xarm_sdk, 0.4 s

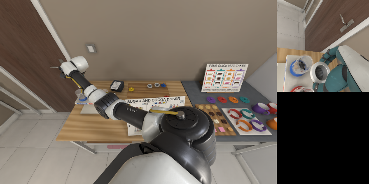R 708 -172 287, -1 0 -100, 99 17 -1, 51, tips 15 12 125, 24 78 125, 6 79 126, -10 43 56, -22 42 51. Base. Head -49 47. Camera 46 -63 757, 45 -51 -73, -75 -66 0
arm.set_servo_cartesian([707.6, -171.9, 287.4, -179.6, 0.2, 99.5])
arm.set_gripper_position(452)
arm.move_thumb(15.0, 12.3, 124.6)
arm.move_index(23.5, 78.0, 125.2)
arm.move_middle(6.0, 78.6, 125.6)
arm.move_ring(-10.0, 42.7, 55.8)
arm.move_little(-21.8, 42.2, 50.9)
base.move(0.0, 0.0, 0.0)
head.move(-48.9, 46.8)

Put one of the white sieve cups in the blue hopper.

arm.set_servo_cartesian([727.1, -130.4, 259.3, -179.8, 0.0, 97.5])
arm.set_gripper_position(321)
arm.move_thumb(15.9, 25.4, 123.6)
arm.move_index(23.0, 72.0, 124.6)
arm.move_middle(6.3, 72.6, 124.3)
arm.move_ring(-10.2, 42.4, 56.1)
arm.move_little(-21.1, 41.4, 51.5)
base.move(-0.1, -0.1, 0.0)
